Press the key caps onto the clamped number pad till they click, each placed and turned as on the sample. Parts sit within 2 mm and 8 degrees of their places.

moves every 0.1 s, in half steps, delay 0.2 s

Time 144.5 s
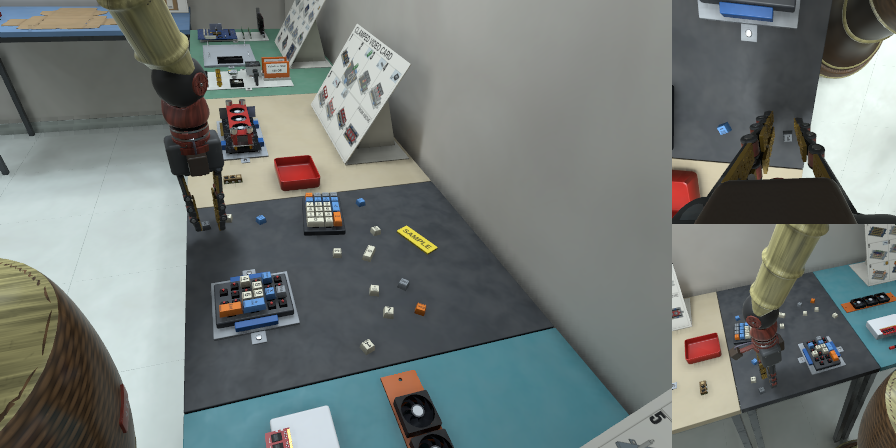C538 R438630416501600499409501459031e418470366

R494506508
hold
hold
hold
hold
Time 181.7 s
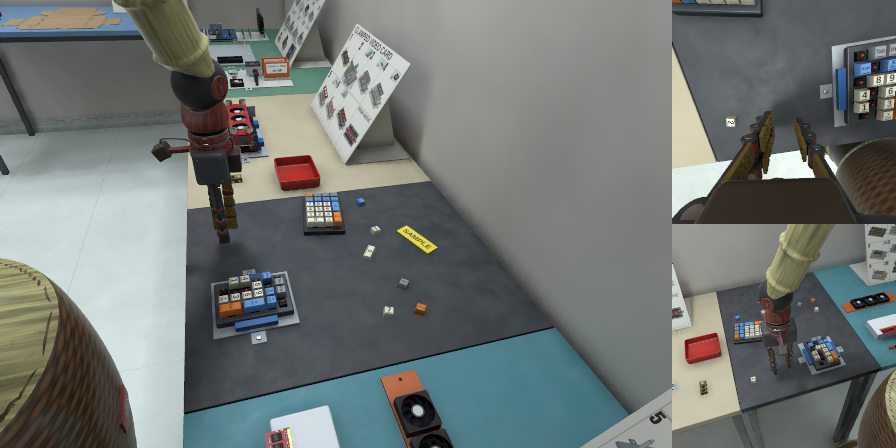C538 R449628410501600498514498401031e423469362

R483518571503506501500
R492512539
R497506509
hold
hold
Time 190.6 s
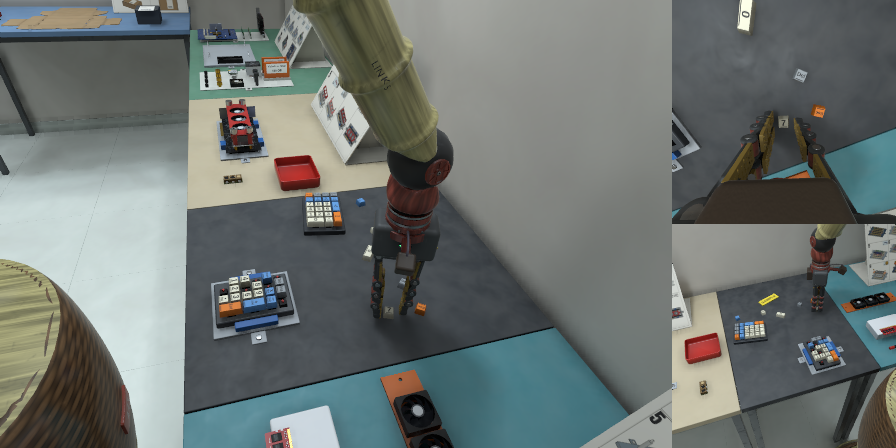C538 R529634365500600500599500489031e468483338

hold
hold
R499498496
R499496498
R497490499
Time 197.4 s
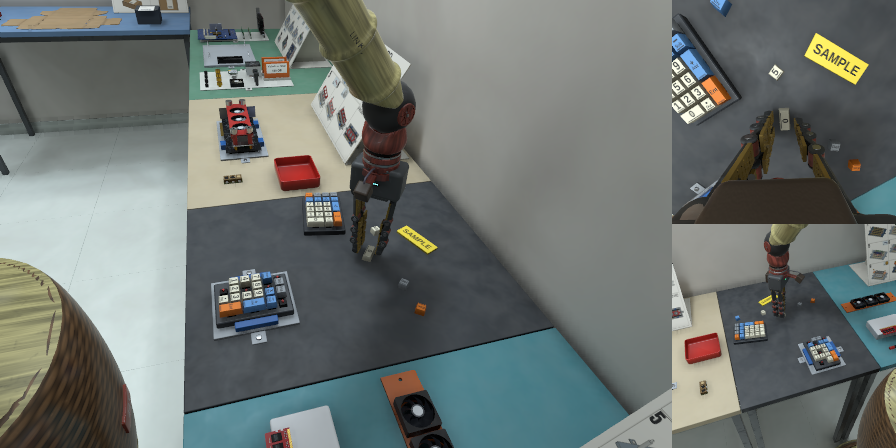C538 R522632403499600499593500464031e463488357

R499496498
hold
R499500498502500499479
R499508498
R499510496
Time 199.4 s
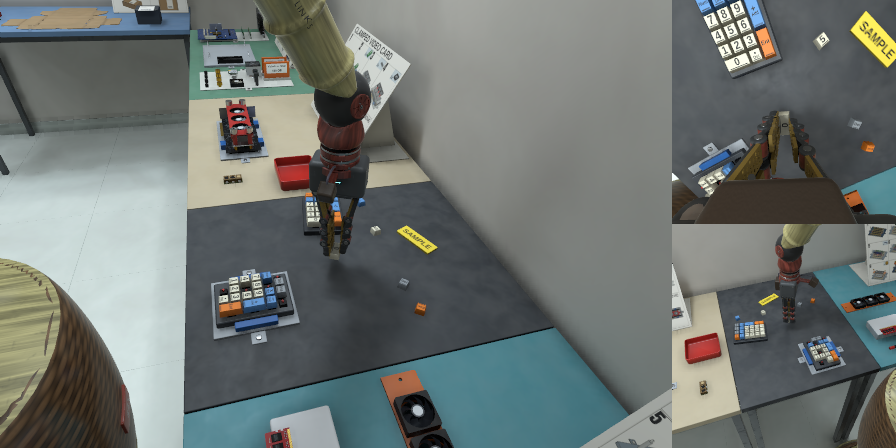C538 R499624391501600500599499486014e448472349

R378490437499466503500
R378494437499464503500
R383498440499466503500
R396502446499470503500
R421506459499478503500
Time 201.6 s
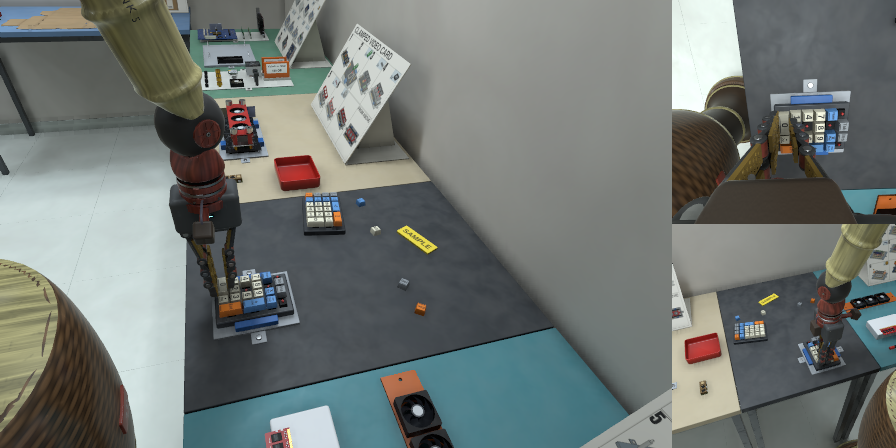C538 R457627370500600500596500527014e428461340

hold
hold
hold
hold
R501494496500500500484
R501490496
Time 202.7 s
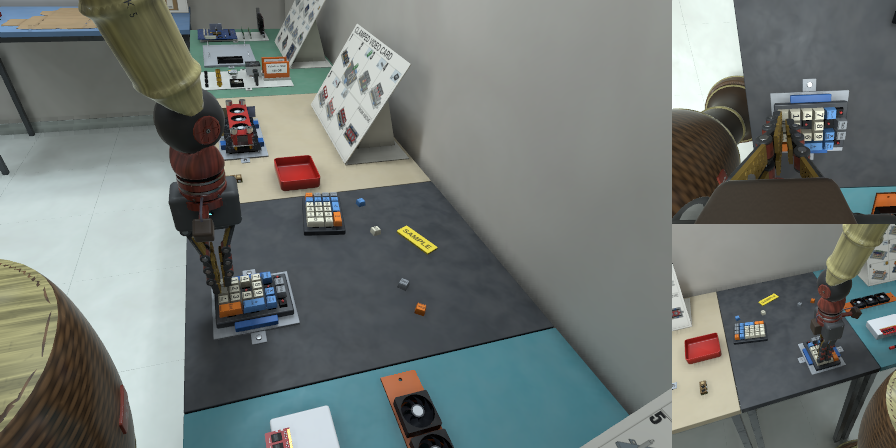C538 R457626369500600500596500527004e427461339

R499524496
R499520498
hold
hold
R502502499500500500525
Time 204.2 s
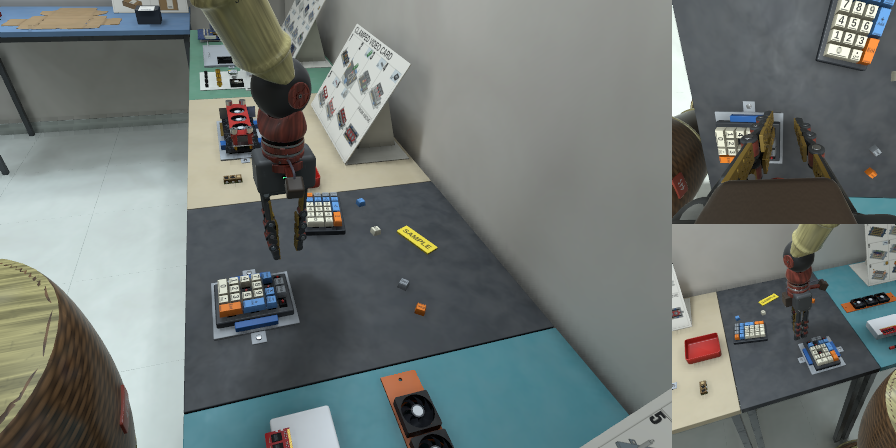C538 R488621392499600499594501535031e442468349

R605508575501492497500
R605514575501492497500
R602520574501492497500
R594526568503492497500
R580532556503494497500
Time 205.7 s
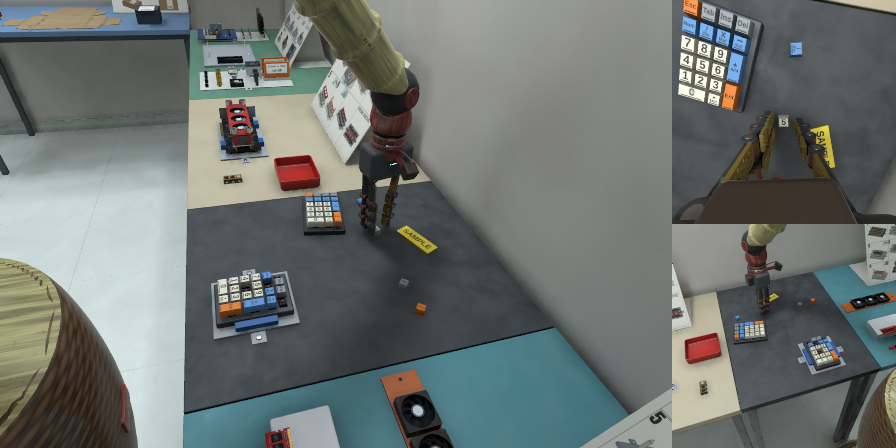C538 R527633421500600499589500545031e465497367

R497504497
R499496498502500499500
hold
hold
hold
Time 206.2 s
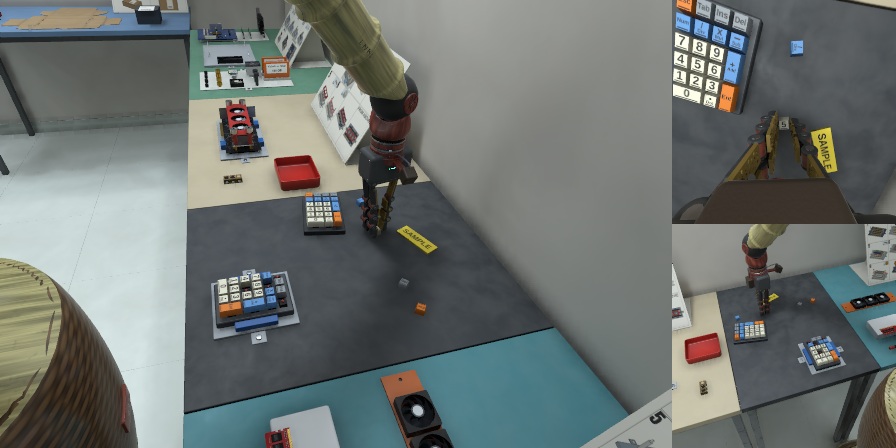C538 R527635421500600500589500545015e465498367

R497494497500502500500
R494488496500502500495
R482472485500514500500
R462452466500532500500
R433442442500554500500
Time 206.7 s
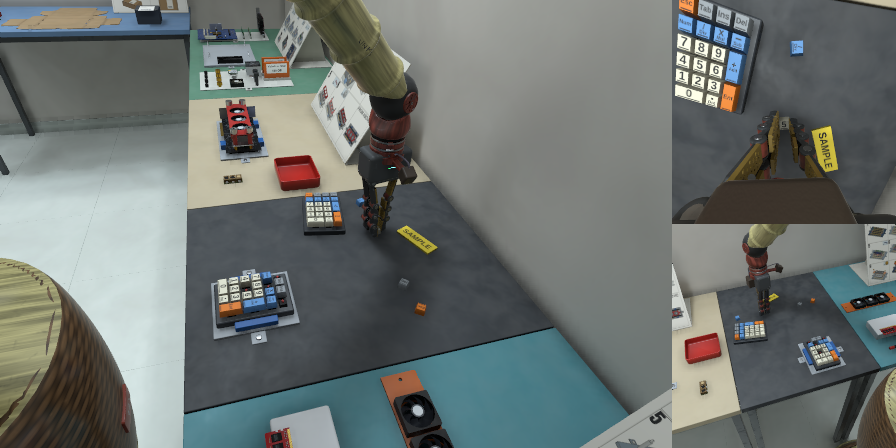C538 R526633420500600500591500541014e464496366

R409450423501572502500
R395464410501584502500
R392478407499590503500
R392486407499592503500
R392494407499590503500
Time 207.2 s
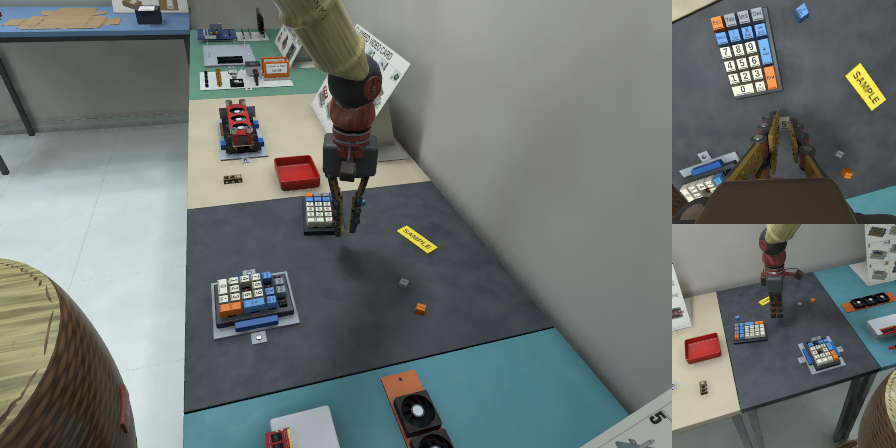C538 R504622402501600501598499480014e450475354

R392498407499590503500
R391500405499590503500
R397502412501586502500
R406506419501578502500
R429508439499560503500
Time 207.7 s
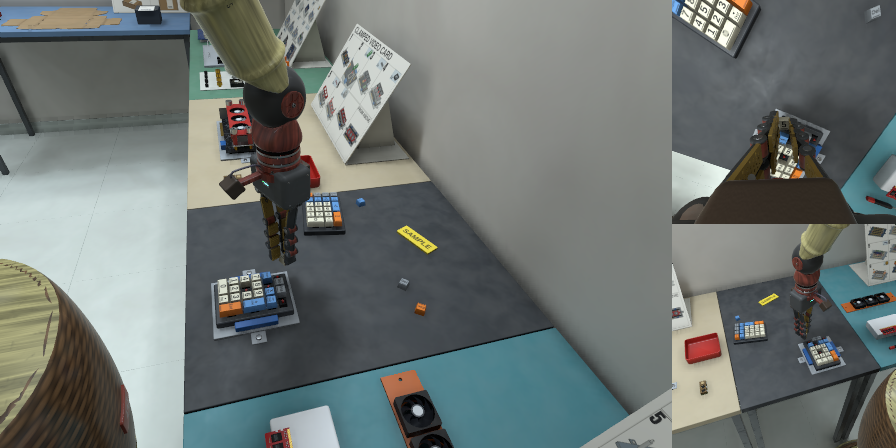C538 R477622379501600500555500416014e435463342

R456508464499536503500
R480506483499516503500
R494502494501506502500
hold
hold
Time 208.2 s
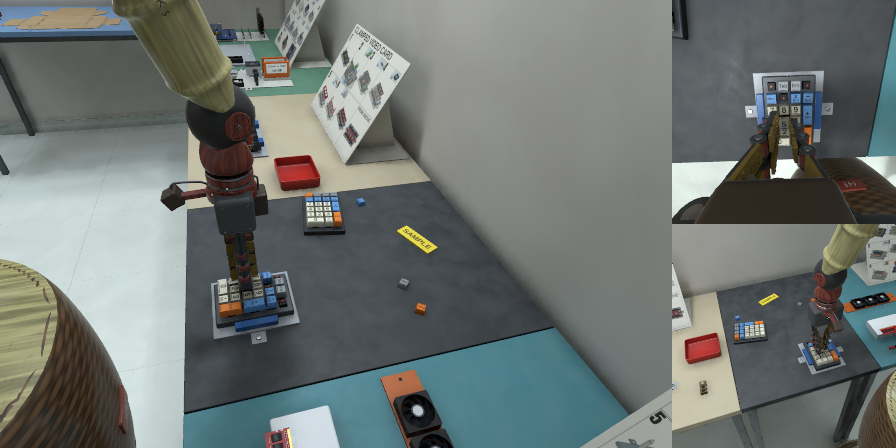C538 R467624370500600500527500404014e431462338

hold
hold
R499506498
R497514497
R497512497
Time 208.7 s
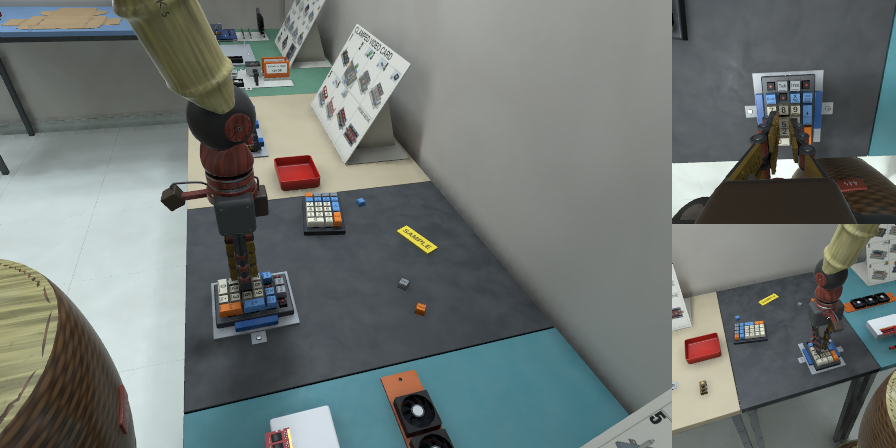C538 R467625370500600500527500404014e432462338

hold
hold
hold
hold
R499498496500500500510
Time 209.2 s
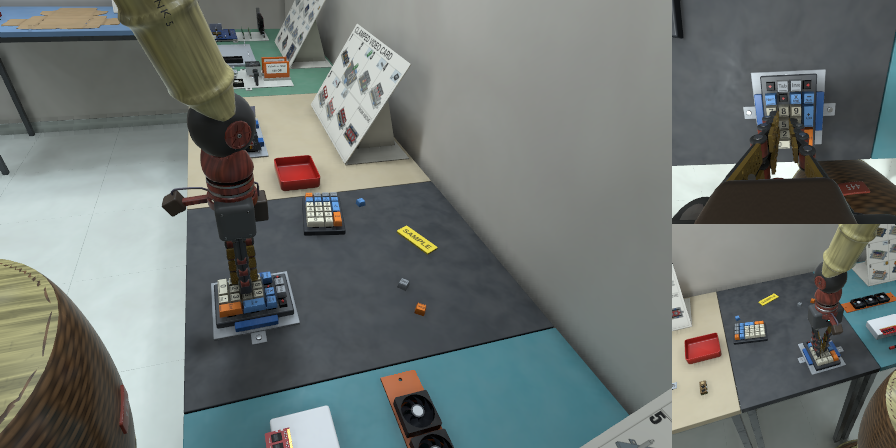C538 R466627370500600500527500404014e432463339

R499498496500500500508
hold
hold
hold
hold
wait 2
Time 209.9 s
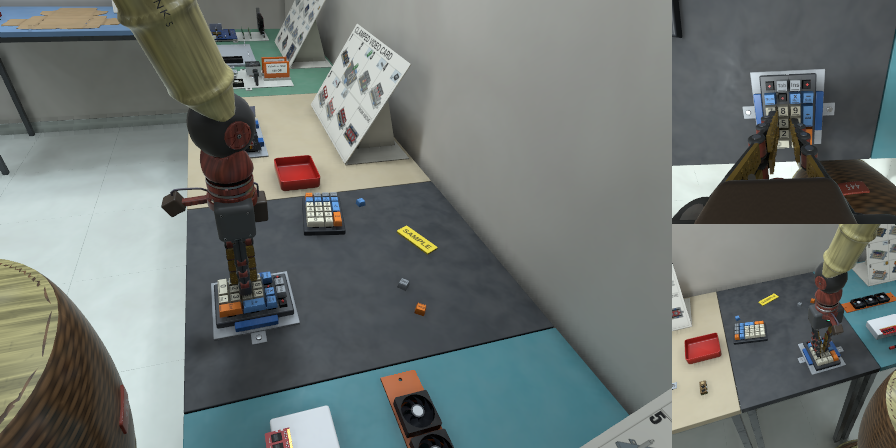C538 R466627370500600500527500404022e432463339

hold
hold
R499492498500498500485
R502488499
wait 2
R499500498
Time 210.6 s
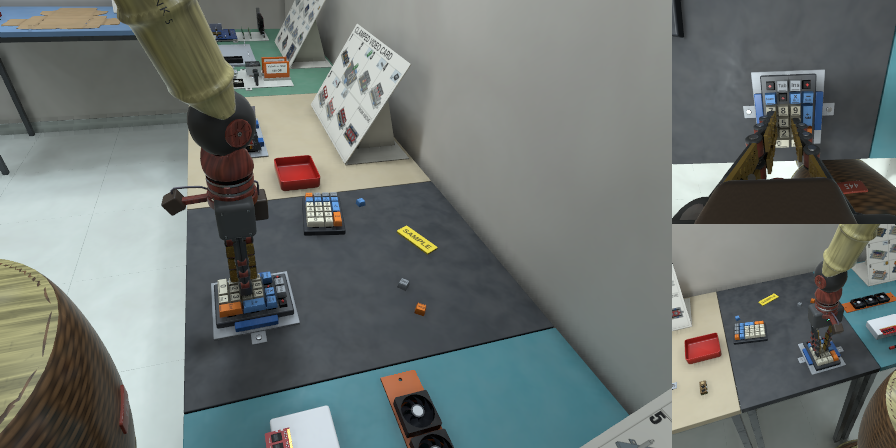C538 R467626370500600500528500404021e432462339

R499506498
R497516499
R497524497
R497520497
hold
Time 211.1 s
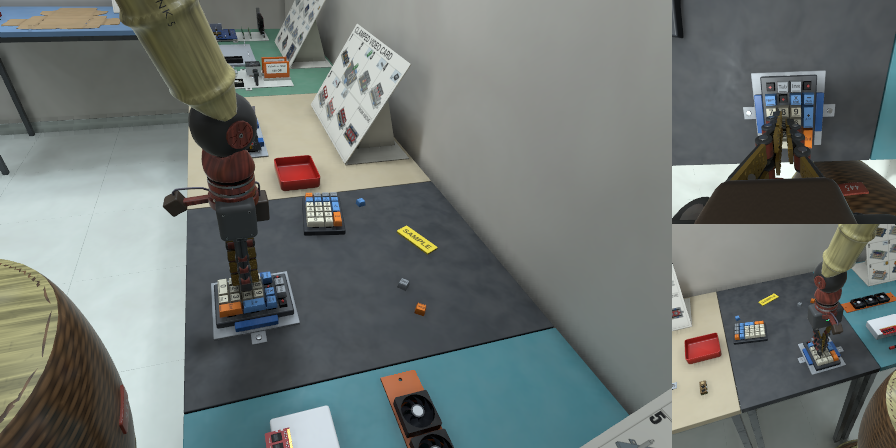C538 R467627370500600500528500404004e433463340

hold
R501500496500502500525
R507484496
R532474496500508500500
R561472493500516500500
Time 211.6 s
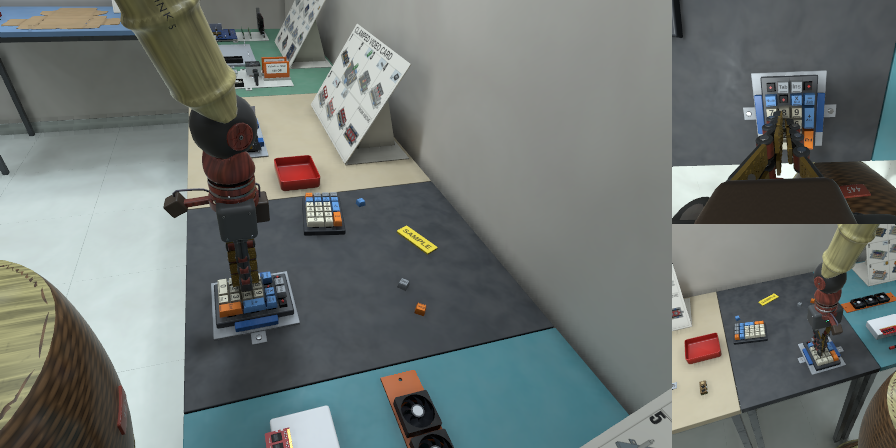C538 R467627370500600500527500404003e433463339

R596482491499524498500
R622494493499530498500
R635502495500532500500
R637508493500534500500
R634512492499534498500
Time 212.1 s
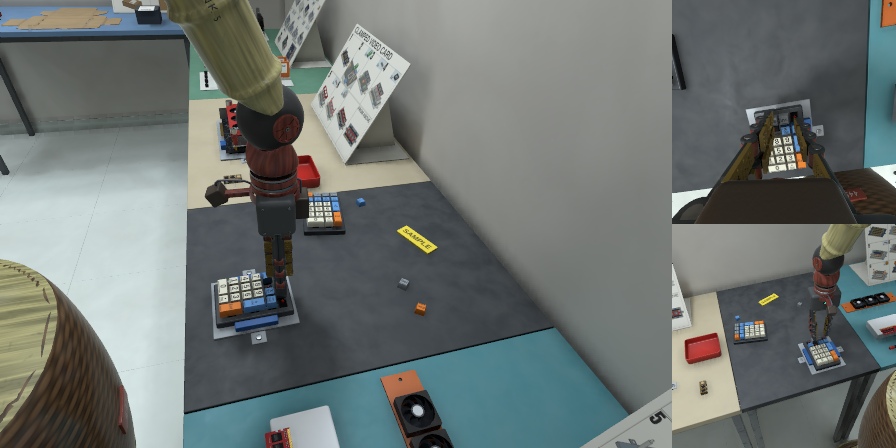C538 R489624369499600500509500400031e445466338

R632514492499532496500
R635516493501532496500
R633516494501532497500
R622516493501530497500
R604516495499526498500
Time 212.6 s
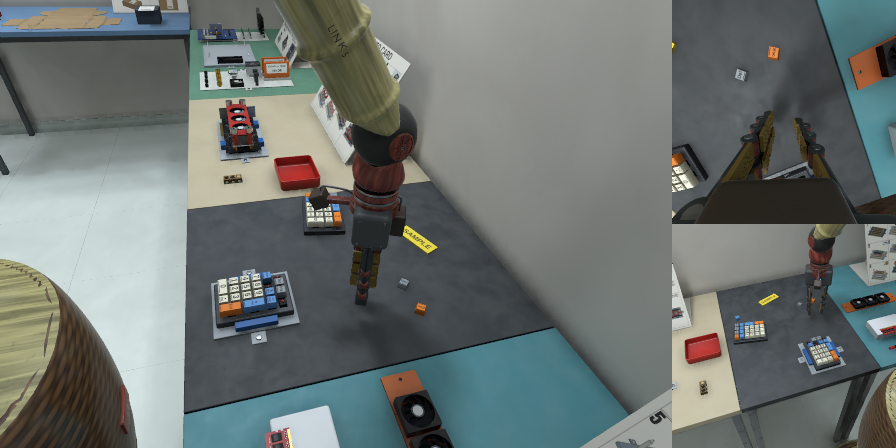C538 R523628368499600500481500402031e465480338

R568514496499518496500
R537510498501510496500
R512502498
hold
hold
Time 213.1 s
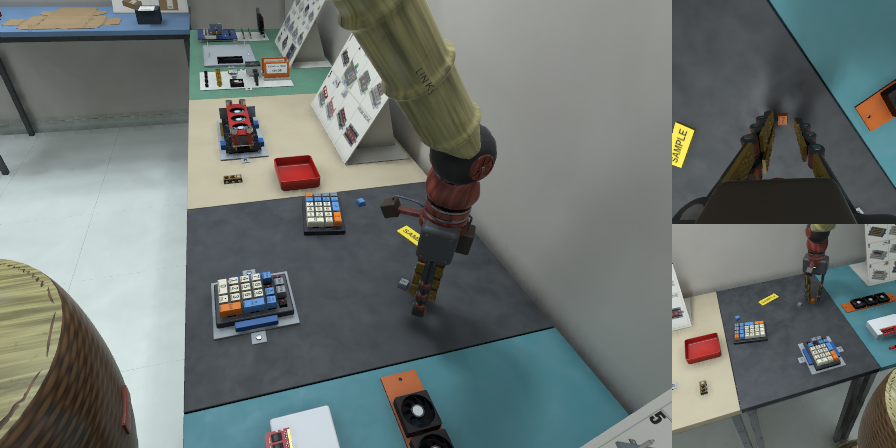C538 R543632368499600500465500407031e474488338

hold
R500506500500500500479
R500512500
R500512500
R499502498
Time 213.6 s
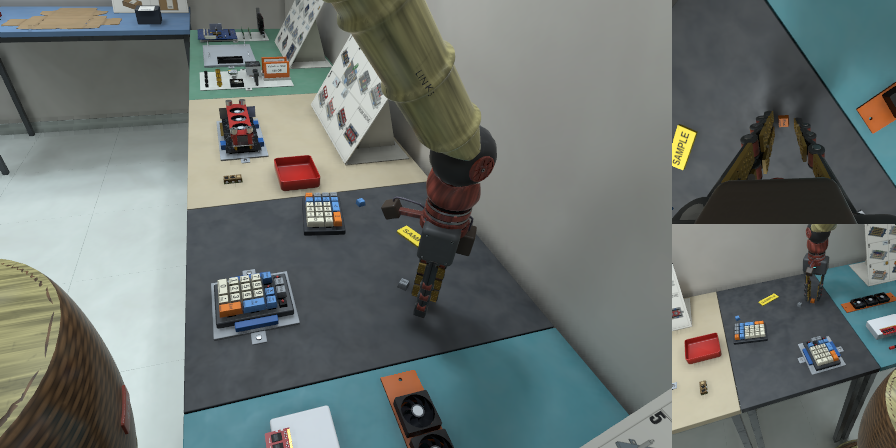C538 R543633368500600500465500407031e474490339

hold
hold
hold
R499496498
R497490499
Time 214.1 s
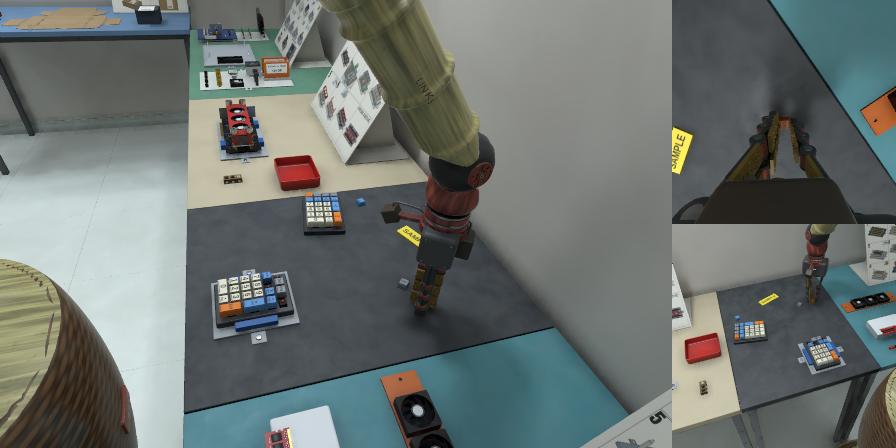C538 R543634368500600500465500406015e474490339

R494482500500494500495
R472468503500472500500
R443456506500446500500
R413454512500418500500
R397462515498402501500
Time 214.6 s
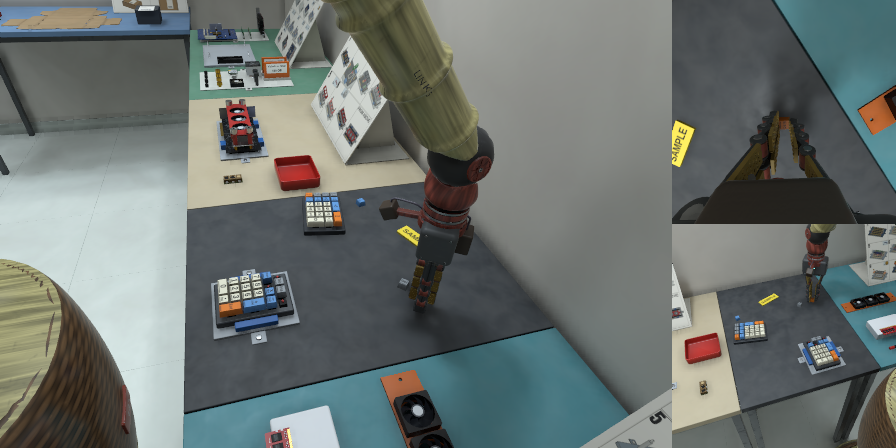C538 R540631369500600500477500403014e470484338

R392474517498394501500
R392480517499392503500
R392486517499392503500
R389490515499392503500
R389494515499392503500
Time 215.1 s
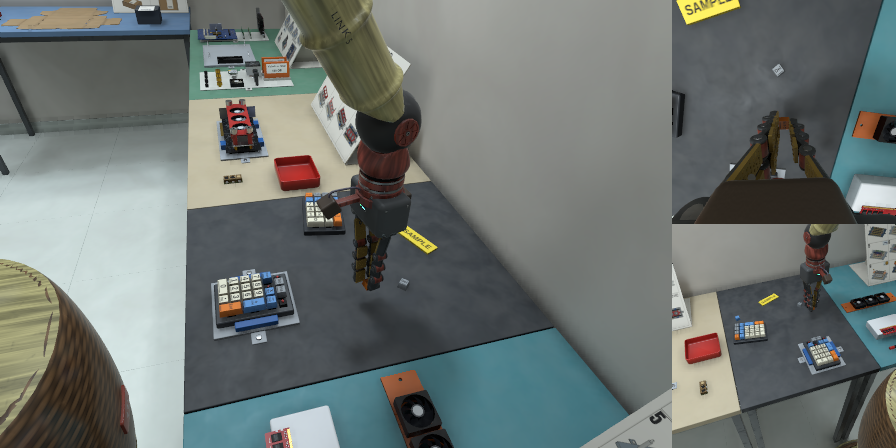C538 R514623373501600500560499420014e453471340

R391496515499392503500
R396500515499396503500
R401504514501404502500
R427506509501430502500
R460506505501458502500
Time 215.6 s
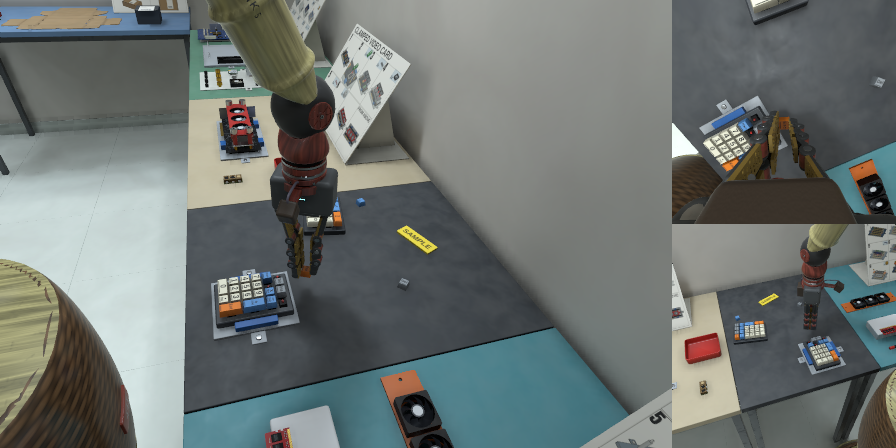C538 R487623377501600499600499500014e440465342

R485504501501482502500
hold
hold
hold
hold
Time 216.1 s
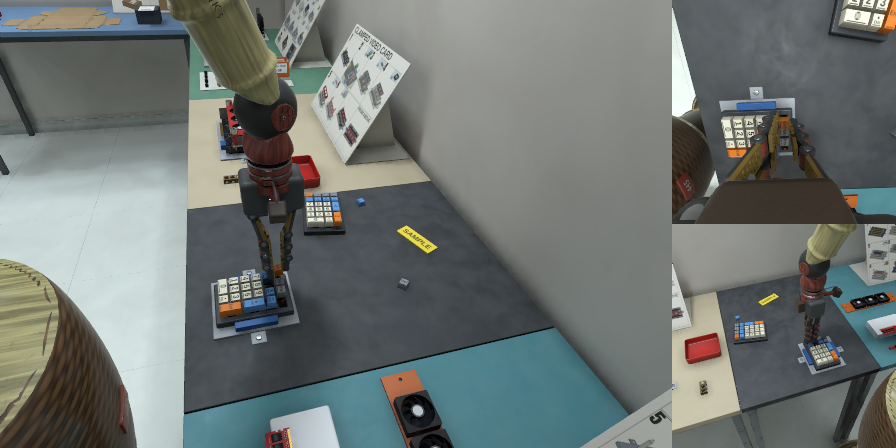C538 R479624379500600500596500527014e438465343

hold
R497506499
R497514497
R497512497
hold
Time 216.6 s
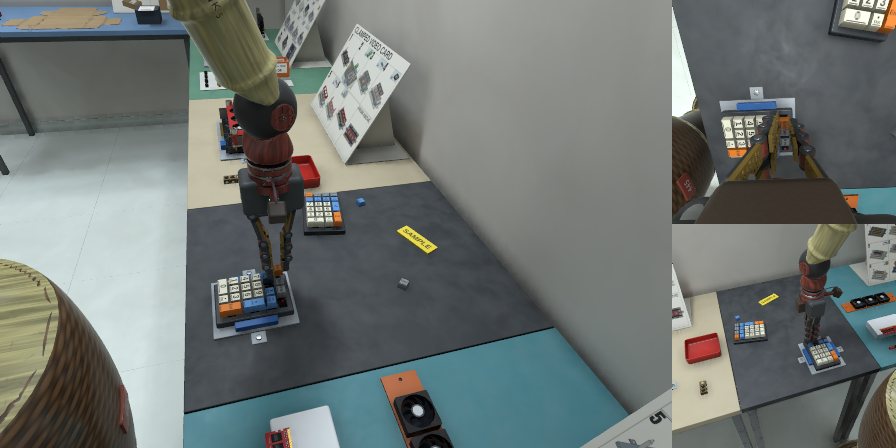C538 R479625378500600500596500527014e438466344

hold
hold
hold
R499496498500500500510
R501496497500500500509
hold
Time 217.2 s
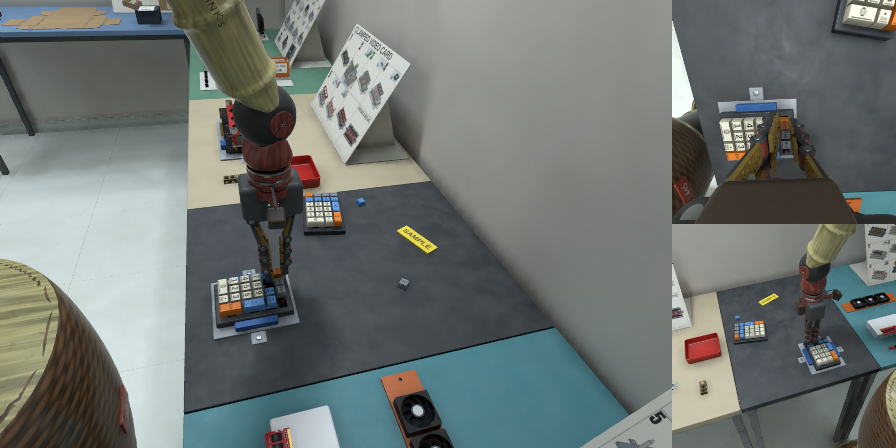C538 R479627378500600500596500527014e439466344

hold
hold
hold
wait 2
R499492498500500500484
R499488498
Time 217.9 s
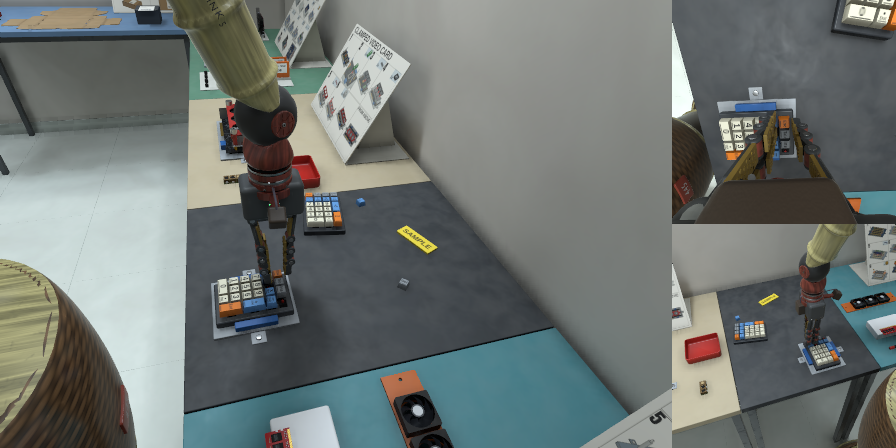C538 R479627378500600500596500527023e439466344

hold
R497496497
R497502497
R499506496
R499516498
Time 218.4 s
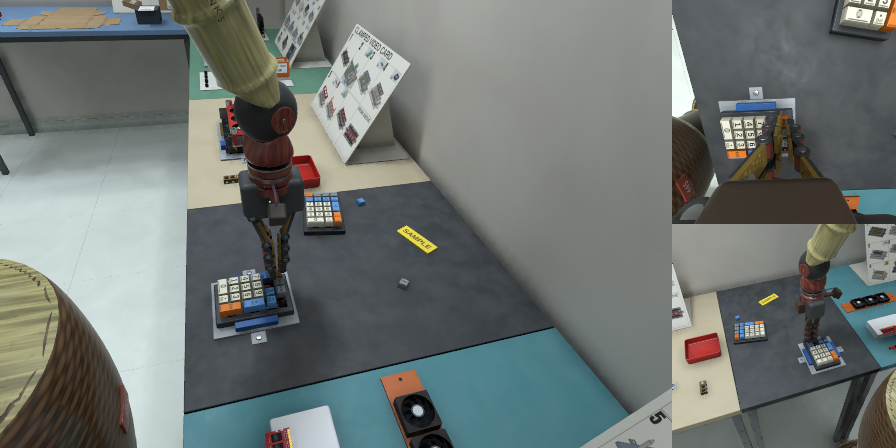C538 R479625378500600500596500527005e438466343

R499522498
R499520498
hold
hold
R501500497500498500525
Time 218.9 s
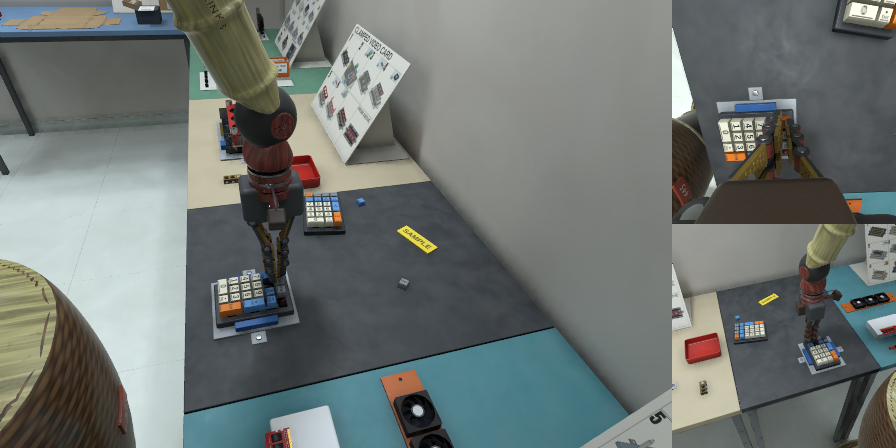C538 R479627378500600500596500527004e440467345

R508484497502496499500
R532476500502488499500
R557472500502478499500
R589484502500466500500
R613496503500458500500
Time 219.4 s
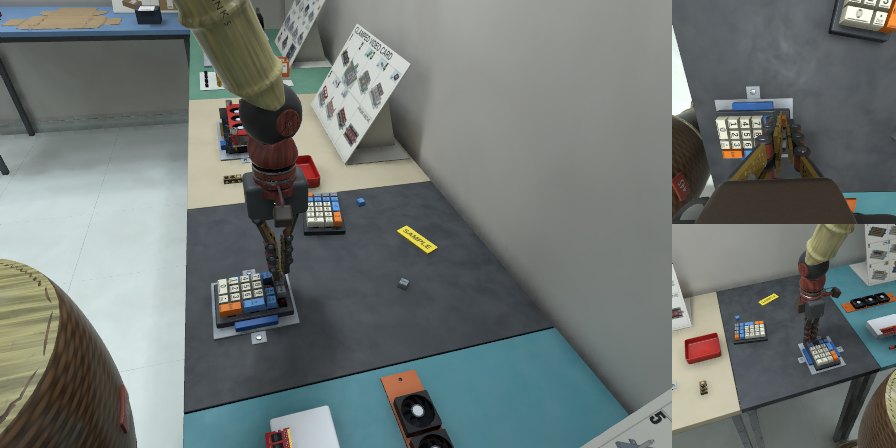C538 R483625379500600500595500533009e441466343

R626508507499452498500
R626512507499452498500
R624516505499452498500
R624518505501452497500
R613520505501456497500
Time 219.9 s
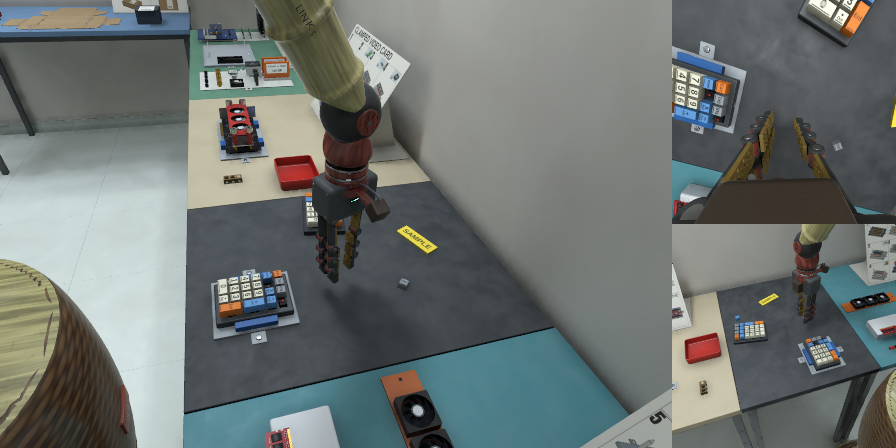C538 R512626381499600499575501566031e458477345

R596518504501462497500
R564516502501474497500
R534512501501486497500
R511506501
hold
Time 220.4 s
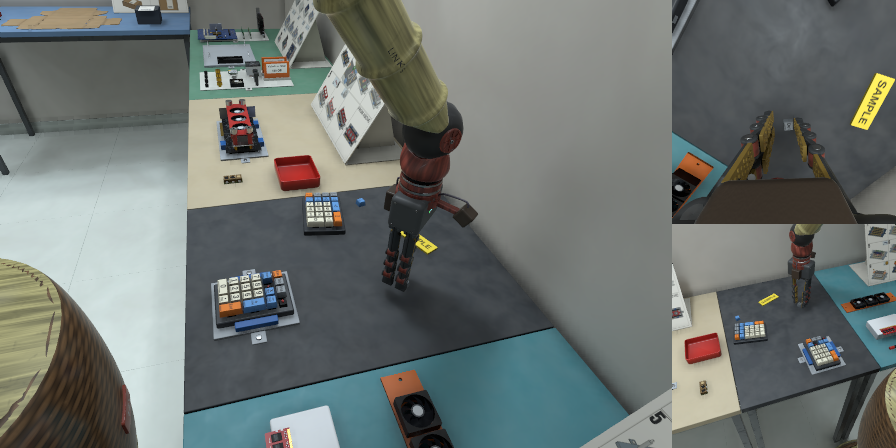C538 R536632382499600500551501586031e470489346

R497496497499500498500
R499496496
hold
R499502498500500500479
R499510498
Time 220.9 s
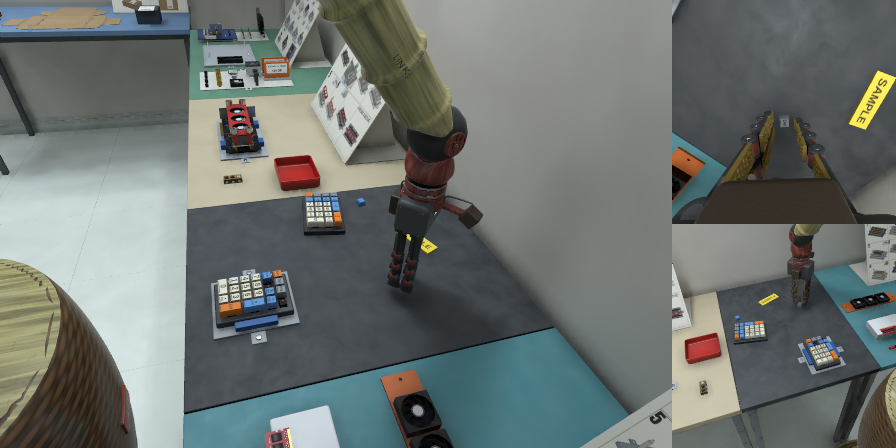C538 R537632382500600500550500587031e471489346

R499512496
hold
hold
hold
hold
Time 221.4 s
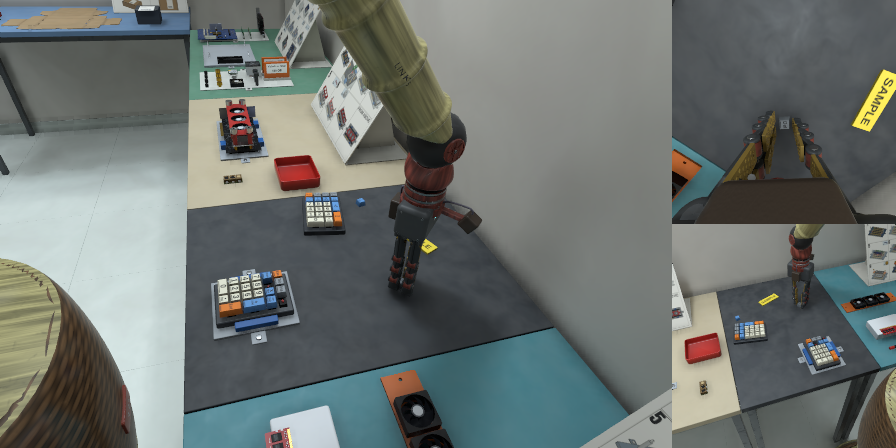C538 R537635382500600500550501587018e471490347

hold
R499494498502500499495
R499488498
R485478494500506500500
R465466489500514500500
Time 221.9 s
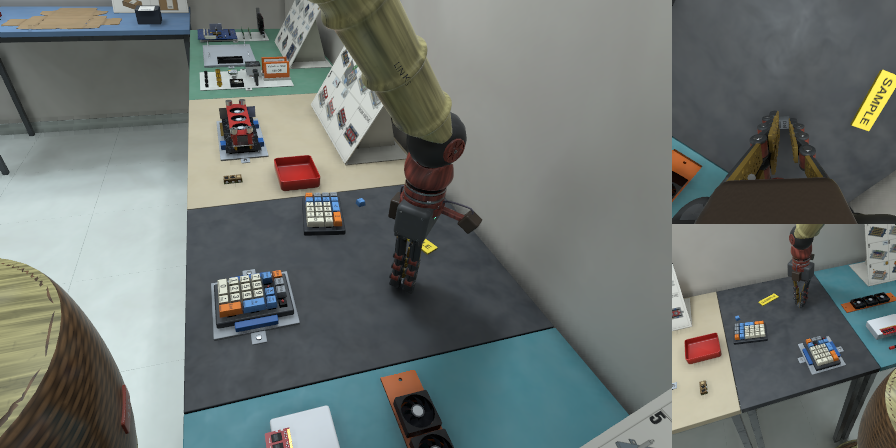C538 R537634382500600500550500587014e471490346

R436460479500526500500
R408460469500538500500
R384468460500546500500
R375472459501548502500
R374478457499550503500
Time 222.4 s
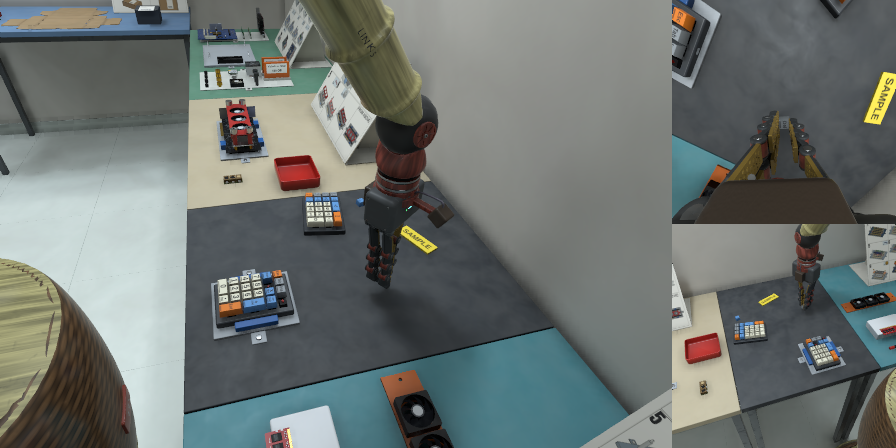C538 R520626377501600500570499571014e459476342

R375484459499550504500
R382492461499548504500
R394496466501544502500
R419502472501534502500
R450506483501520502500
